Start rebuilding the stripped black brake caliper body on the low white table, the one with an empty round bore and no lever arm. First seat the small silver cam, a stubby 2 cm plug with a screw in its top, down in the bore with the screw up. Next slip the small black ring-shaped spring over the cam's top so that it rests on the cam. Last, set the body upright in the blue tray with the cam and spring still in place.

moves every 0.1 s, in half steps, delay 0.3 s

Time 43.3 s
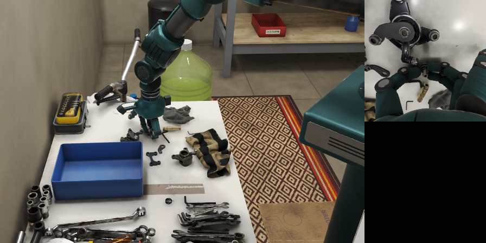C533 R479701545497600506458493591009t500483629i535599632m512511631r488510631l465602629

Ri500497502l500494505
Rt500503498i500496503m500497499l500494505
R500498500t500503499i500498501l500494505
R500496500m500497499l500494505
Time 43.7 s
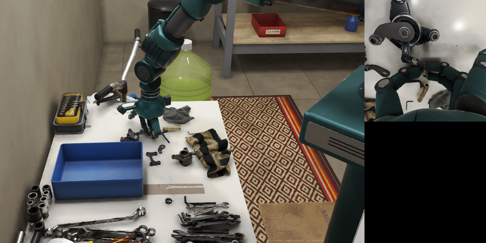C533 R479701545497600506458493591008t500483628i535597634m512510630r488509630l465601631

R500492500i500502499r500497499l500493505
R500492500l500498502
R500492500
R500496500500502500500i500501499l500499500
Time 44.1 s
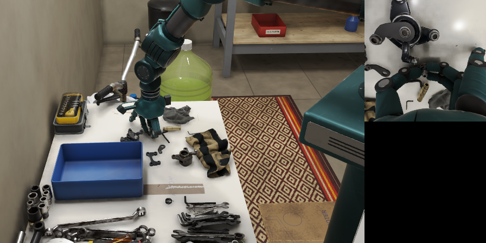C533 R479701545497600506458493591007t500484628i535590639m512510630r488509630l465594637

Rr500498499l500499500
hold
Ri500498501l500496502
R502498499i500497502l500495503
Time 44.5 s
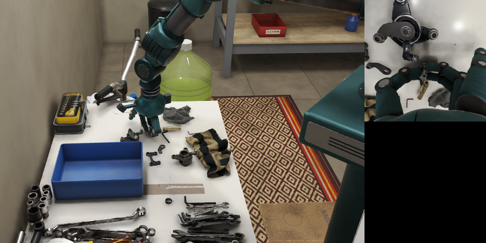C533 R479699545497600506459493591007t500484628i535592638m512510631r488509630l465591639

R503486498
R509472493500498500500i500496502
R519458479
R531450462500496500500
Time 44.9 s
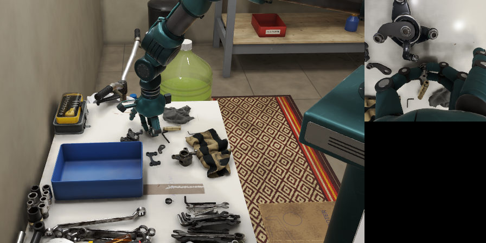C533 R479699545497600506459493591007t500484628i535590639m512510631r488509630l465586641

R539454449500494500500i500498501
R544466440500492500500
R546478436499492498500
R549482433499494498500
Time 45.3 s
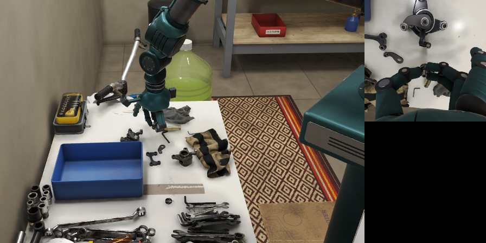C533 R485689538496600507457492590007t500484628i535587641m512510631r488509630l465585641

R549488433499494498500
R549492430
R548496434500496500500
R546500436
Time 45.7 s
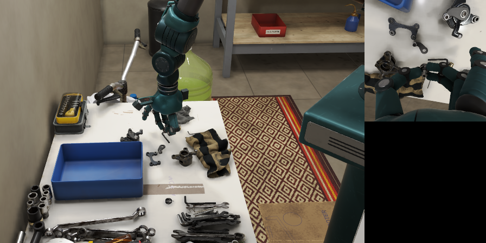C533 R495686524496600506452493588007t500484628i535586641m512510631r488509630l465585642

R539502449499498498500
R529502462
R515502480
hold
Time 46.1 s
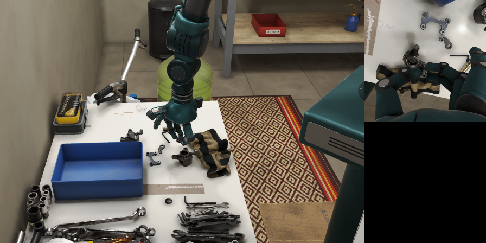C533 R504685512496600506450493586007t500484628i535586641m512510631r488509630l465585642

hold
hold
R500512500499500498500
R500522500496500498500
R503526500496500498500
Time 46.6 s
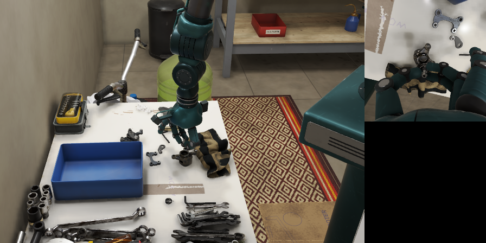C533 R506686509497600506450493586007t500484628i535586641m512510631r488509630l465585642

R501522502
R500518500499500498500
R498514501
hold
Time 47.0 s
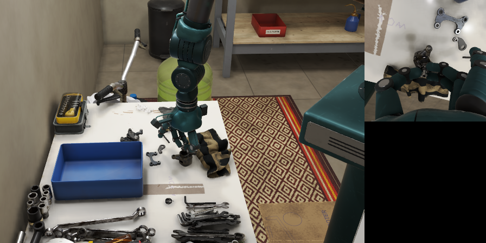C533 R506690509498600504450496587007t500484628i535586641m512510631r488509630l465585642

hold
hold
R502502499
R502504499498500501500
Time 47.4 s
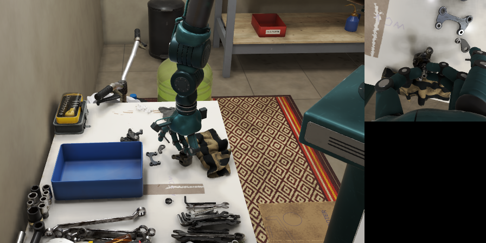C533 R506692509498600503450496587007t500484628i535586641m512510631r488509630l465585642

R500506500
R500506500
R500506500
R500506500
hold
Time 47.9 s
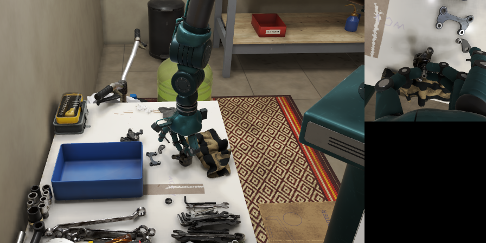C533 R506693509498600503450496587007t500484628i535586641m512510631r488509630l465585642

hold
hold
Rt500502499m500498499r500499499
Rt500500499m500499500r500499500
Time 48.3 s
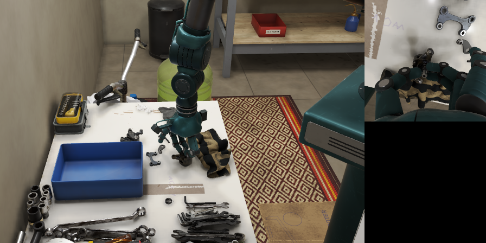C533 R506694509498600503450497587007t500484628i535586641m512510631r488509630l465585642

Rt500499500m500501500r500501500
hold
Rt500498500m500502500r500502500
Rt500498500m500502500r500502500
Rt500495500i500501499m500506500r500506500l500501499
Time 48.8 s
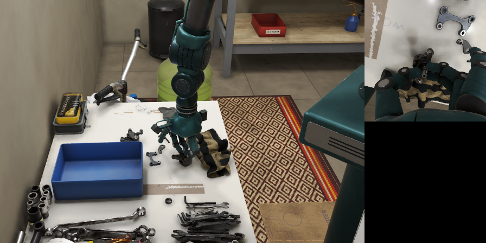C533 R506694509498600503450497587008t500483628i535586641m512510631r488509631l465585642

Rt500492500i500509495m500510500r500510500l500509494
Rt500492501i500512492m500510500r500511500l500512492
Rt500495500i500512492l500514491
hold
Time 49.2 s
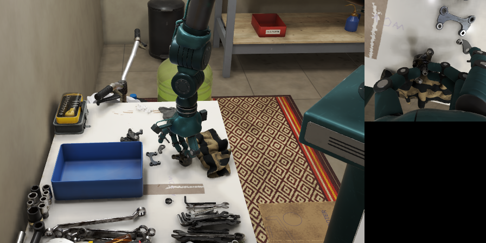C533 R506694509498600503450497587017t500480628i535588640m512515631r488514631l465587640

Rt500499500l500506495
Ri500504497l500503497
Ri500504496
hold
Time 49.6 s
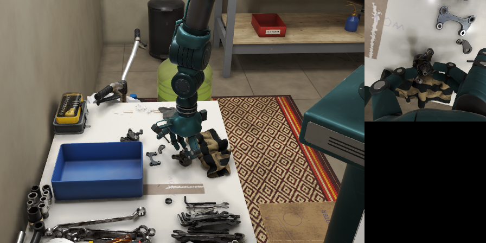C533 R506694509498600503450497587028t500475628i535599633m512522631r488522631l465600631

Ri500504497l500501499
R500494500
R502480499500496500500
R499468496501488504500i500501499
R498460491502476509500
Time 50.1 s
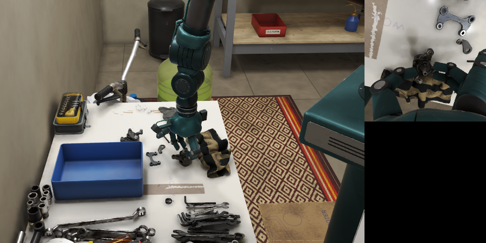C533 R506694509498600503450497587029t500475628i535601631m512522631r488522631l465602629

R497462487503468510500
R499470486503466510500
R497478487504466512500
R497484487504464512500
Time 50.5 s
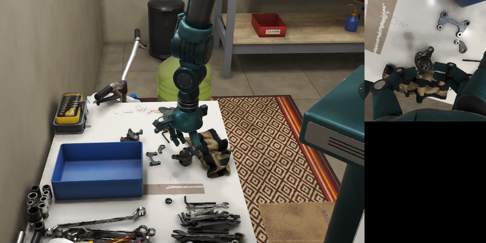C533 R506687508494600503441494580029t500475629i535603629m512522631r488522631l465602629

R496488482506464511500
R497492480507464512500
R496494475507466512500
R496494475509466511500
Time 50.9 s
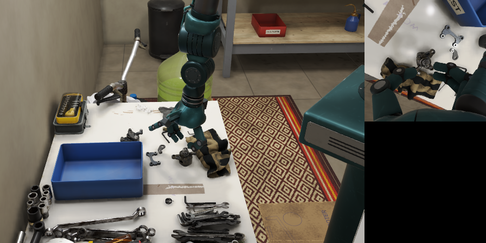C533 R505683505485599504423486562029t500475629i535602629m512522631r488522631l465602629

R493496472509466511500
R495498471510464513500
R494498469511464511500
R494498469511466511500
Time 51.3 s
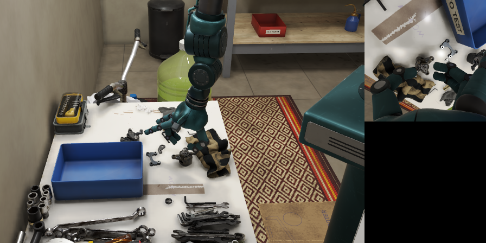C533 R504681500476597505412476541029t500475629i535602629m512522631r488522631l465602629

R492498468511468511500
R494500467514466512500
R491500466514466512500
R491500466514468512500
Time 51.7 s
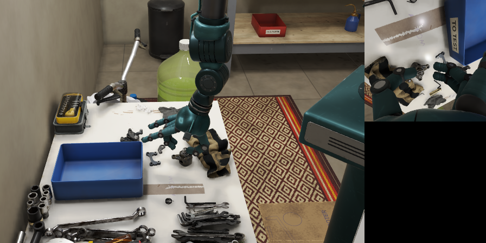C533 R503681494467594505407466516029t500475629i535602629m512522631r488522631l465602629

R491500466514468512500
R493502465517468512500
R493502465517468512500
R491502463517468512500
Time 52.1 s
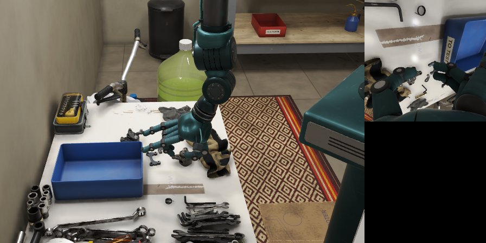C533 R501680487458590506410458490029t500475629i535602629m512522631r488522631l465602629

R491500463519468511500
R493502462519470511500
R491502463520470512500
R491502463521470511500
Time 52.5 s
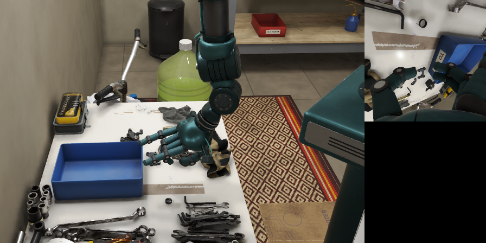C533 R499681480449586506419454464029t500475629i535602629m512522631r488522631l465602629

R494502469517478509500
hold
R499500498501498502500
hold
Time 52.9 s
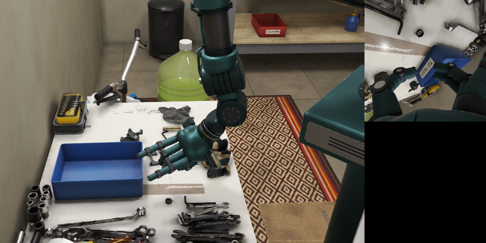C533 R497681472442581506432456441029t500475629i535602629m512522631r488522631l465602629

hold
R498506494498498484500
R494514489496498470500
R490518487495498461500
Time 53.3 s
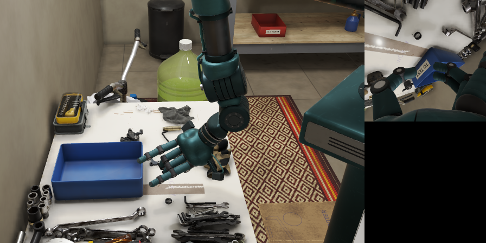C533 R497681471440580506434456439029t500475629i535602629m512522631r488522631l465602629

R493520488493498459500
R491522489492496461500
R493530488492496461500
R493542488492498461500
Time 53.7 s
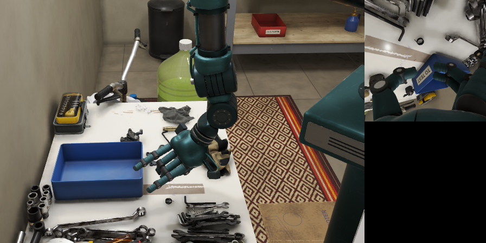C533 R496684469458591503427468439029t500475629i535602629m512522631r488522631l465602629

R492552486493498462500
R494556489496498472500
R498552494498498484500
R499540498
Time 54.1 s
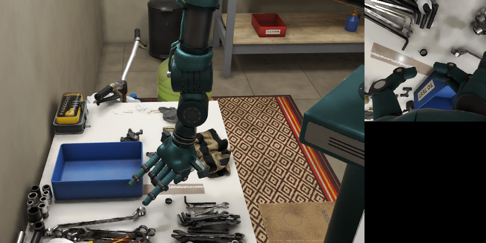C533 R495692466484599498422486439029t500475629i535602629m512522631r488522631l465602629

R497528500499500498500
R500514500
R500504500
hold
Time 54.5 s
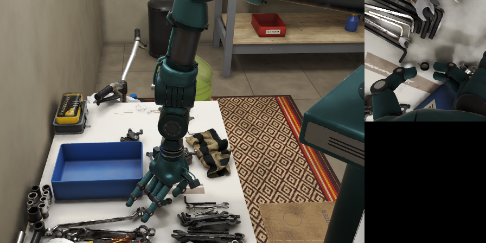C533 R494701465495600496422493438029t500475629i535602629m512522631r488522631l465602629

hold
Rt500504500m500496500r500496500
Rt500505500m500495500r500495500
Rt500505500m500495500r500495500
Rt500504500m500495500r500495500
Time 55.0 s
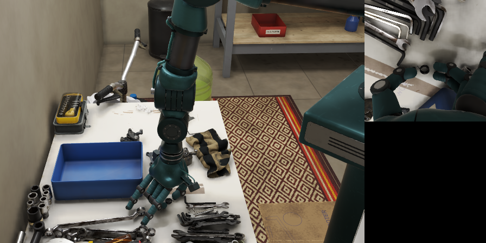C533 R494702465494600496422493438028t500475629i535602629m512522631r488522631l465602629

Rt500503500m500495500r500495500
Rt500503500m500495500r500495500
Rt500504500m500495500r500495500
Rt500504499m500495500r500495500
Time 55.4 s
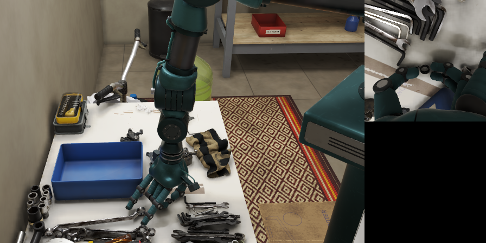C533 R494702465494600496422493438018t500480629i535602629m512516631r488516631l465602629

Rt500505499m500495500r500495500
Rt500501499m500499500r500499500
Rt500502498i500498502m500498498r500499498l500498502
Rt500503497i500494505r500498498l500495504
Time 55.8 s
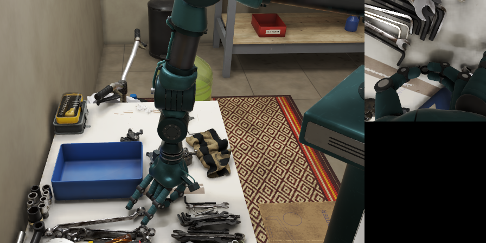C533 R494702465494600496422493438011t500482629i535602629m512511631r488511631l465602629

Rt500505497m500496498r500496498l500494505
Ri500494505l500494505
Rt500504498i500494505r500497499l500494505
Ri500494505l500493505
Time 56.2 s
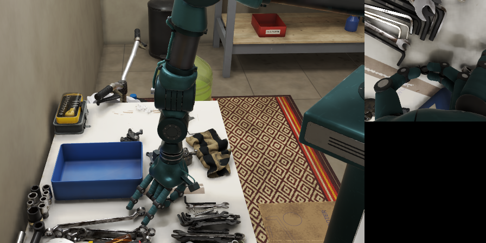C533 R494702465494600496422493438011t500482629i535598633m512511631r488511630l465599632

Rl500493504
R500498500l500493504
R500484500l500493504
R501466502500504500500
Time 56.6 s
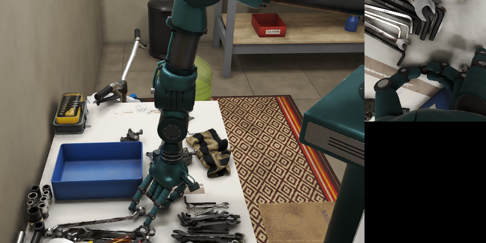C533 R494702465494600496422493438010t500482629i535592638m512511631r488511631l465591638

R503438510500512500500l500496503
R505422519502520499500
R507422528502530499500
R509438531502536499500
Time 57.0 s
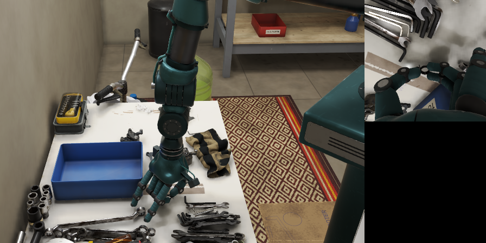C533 R495696466494600496420493441010t500482629i535591639m512511631r488511631l465585642

R510456535502538499500
R509468537502540499500
R509478534502540499500
R509482534502540499500
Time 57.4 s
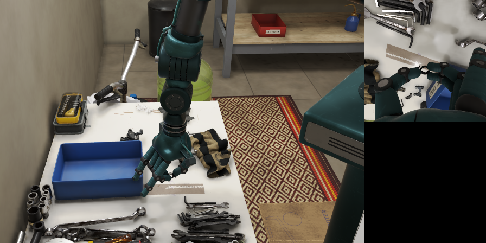C533 R496682472494600498408494461010t500482629i535591639m512511631r488511631l465584643

R509486534500538500500
R510490535500538500500
R510494535502538499500
R510496535503538500500
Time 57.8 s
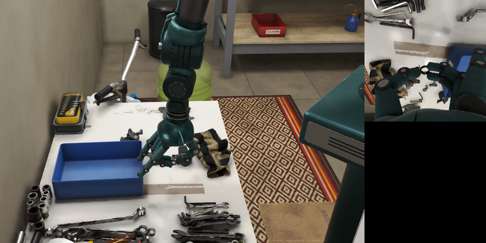C533 R498678479494600501401494489010t500482629i535591639m512511631r488511631l465583643

R509496534501538502500
R509498534501540502500
R507498535501540502500
R509500534501538502500
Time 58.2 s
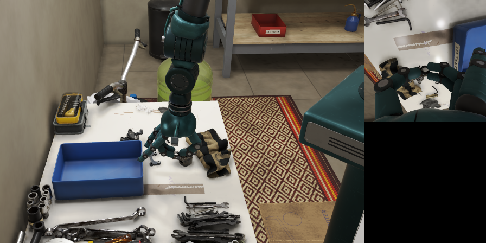C533 R500677487494600503401494516010t500482629i535591639m512511631r488511631l465583643

R510500535502538503500
R510502535502538503500
R509504534501538502500
R510504535501540502500
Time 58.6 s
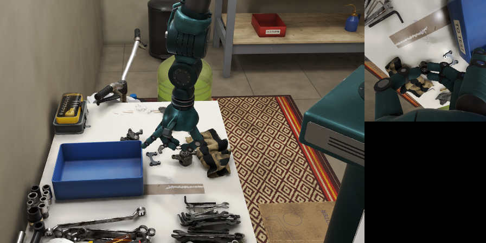C533 R502677494494600506410492543010t500482629i535591639m512511631r488511631l465583643

R509506534501540504500
R509508534501538504500
R510512535501538504500
R509516534502538503500
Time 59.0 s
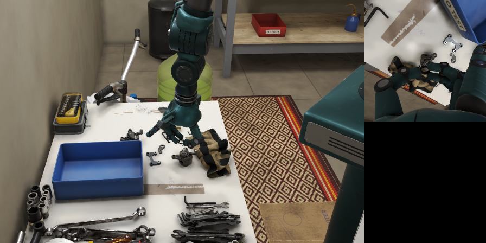C533 R504678501494599508426490566010t500482629i535591639m512511631r488511631l465583643

R508524529502532503500
R506530521501522502500
R503522510501512502500
hold
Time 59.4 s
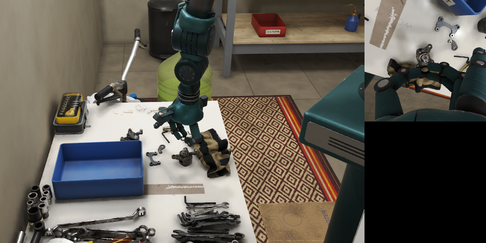C533 R506681508494599511445488583010t500482629i535591639m512511631r488511631l465583643

hold
hold
R500512500498500501500
R501526502
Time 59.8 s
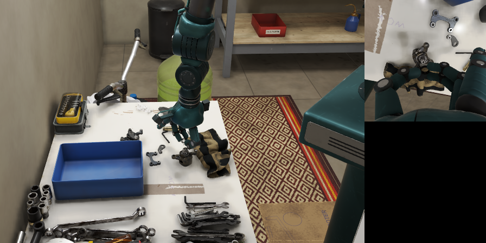C533 R506684509494599511450487586010t500482629i535591639m512511631r488511631l465583643

R503532500499500498500
R502528499t500503499m500495497l500499500
R500524500
R500522500
R500516500m500496498
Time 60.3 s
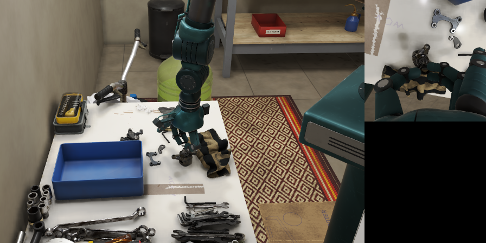C533 R506689509494599511450488586010t500482629i535591639m512511631r488511631l465583643

R500512500i500502499l500503499
R500508500i500503498l500504498
Rl500504498
Rl500503498
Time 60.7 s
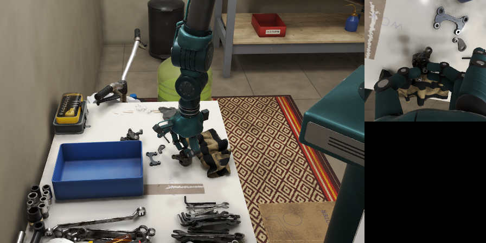C533 R506693509494599510450488586010t500482629i535591639m512511631r488510631l465582643

hold
hold
Rt500501500m500498499r500499500
Rt500501500m500499500r500499500l500499501
Rt500499500m500501500r500501500
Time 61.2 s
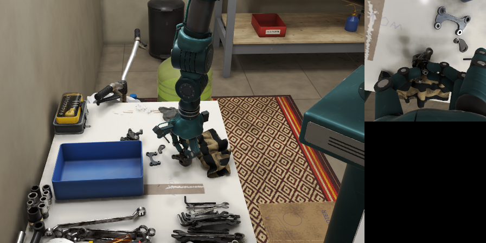C533 R506693509494599511450488586010t500482629i535594637m512511631r488510631l465587640

hold
Rt500498500m500502500r500502500
Rt500498500m500502500
Rt500494500m500506500r500506500l500501499
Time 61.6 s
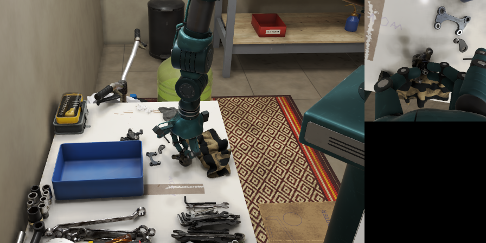C533 R506693509494599511450488586012t500481629i535594637m512512631r488511631l465587641

Rt500492500i500504496m500510500r500510500l500508494
Rt500490501i500505496m500512500r500512500l500511492
Rt500489501m500512500r500513500l500512491
Rt500488502m500512500r500512500l500509494
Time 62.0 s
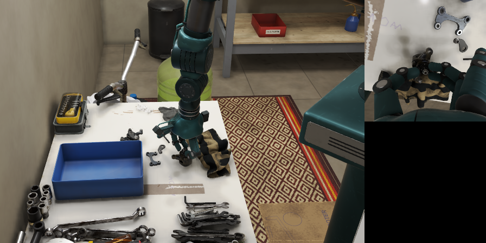C533 R506693509494599511450488586020t500478629i535594636m512517631r488516631l465588640

Rt500489504i500504497m500510503r500511503l500506495
Rt500493503i500504496l500504497
Rt500496501i500504496m500504502
Rt500499500i500504497
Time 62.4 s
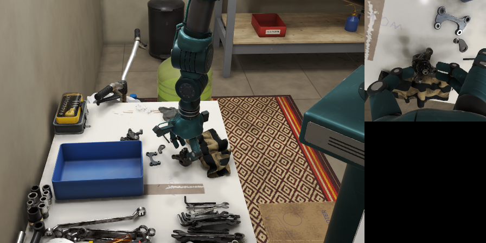C533 R506693509494599511450488586045t500467630i535598633m512530632r488530632l465600631

hold
R500492500497500502500
R501480502495496507500
R504470502492492512500
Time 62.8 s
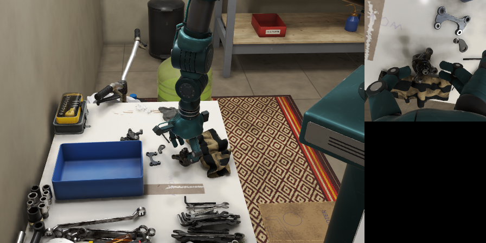C533 R506693509494599511450488586052t500464632i535602629m512534634r488534634l465603629

R506468501485486520500
R505470503480482526500
R507476502478480530500
R507480502478480530500
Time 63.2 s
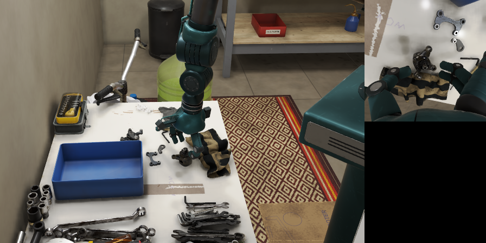C533 R507688509486599504446489584052t500464632i535603629m512534634r488534634l465603629

R507482502479482532500
R505484503480482533500
R507486502482482535500
R505490503485486527500
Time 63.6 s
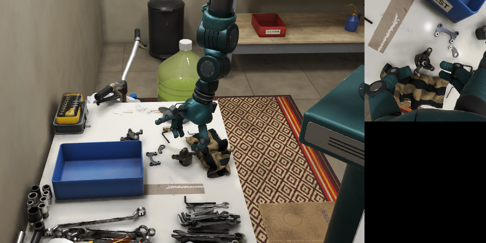C533 R507684509466593487437488577052t500464632i535603629m512534634r488534634l465603629

R504496502491492515500
hold
hold
hold
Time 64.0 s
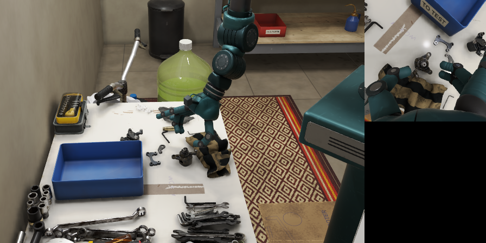C533 R508681510453584475433484572052t500464632i535603629m512534634r488534634l465603629

hold
Rt500495505m500505505r500505505
Rt500484511m500517511r500517511
Rt500470514m500528513r500528513
Rt500468510m500532508r500532508
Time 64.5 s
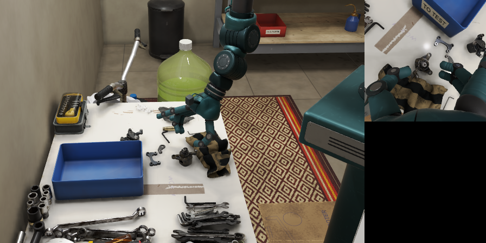C533 R508681509452584474432484572054t500463633i535603629m512535635r488535635l465603629

Rt500474503m500520503r500520503
Rt500484499m500510500r500511500
Rm500505499r500505499
hold
